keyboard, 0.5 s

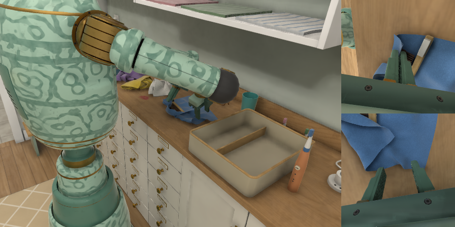R 153 550 985, 13 93 33, 72 -32 61, 46. L 13 566 1136, -44 86 -25, 76 51 41, 2. Base. Camera 600, 2 49 87, 100 -3 0

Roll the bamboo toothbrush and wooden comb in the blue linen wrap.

R> a8 r9 s1 k3 q16 l1 x3
